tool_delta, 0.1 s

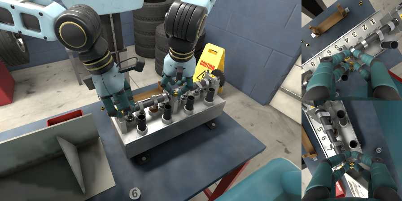R -68 314 321, 28 96 2, 10 -1 -99, 0, tips 19 -8 128, 19 6 127, -19 12 130, -19 -12 130. L 79 316 422, 4 96 29, 99 0 -12, 4, tips 19 10 131, 19 -10 131, -19 -12 132, -19 12 132. Base. Camera 509, 0 66 75, 100 0 0

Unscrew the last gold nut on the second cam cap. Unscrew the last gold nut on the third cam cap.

R497490500522501431501t500502500i500497499m500490496r500511496 L498491499520500433501t500500500i500500500m500514494r500485494 B500500500
